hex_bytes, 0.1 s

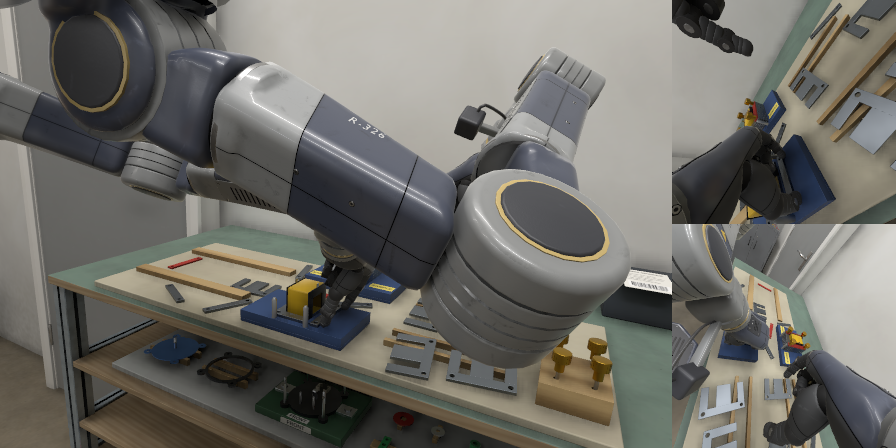R 165 165 580, 1 100 0, -53 0 85, 46, tips 15 5 124, 15 89 126, 6 44 74, -10 40 66, -21 39 60. L 14 283 623, -30 94 16, -47 0 -89, 33, tips 15 -14 124, 15 -80 125, 6 -43 74, -10 -40 66, -21 -39 59. Base. Camera 329, 1 23 97, 100 -4 0

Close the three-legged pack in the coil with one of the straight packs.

80080080080080080084C8008008008008008008008008008008008008008008007E28008078008008009FD800800800800800800800800800800800800800800800800800800
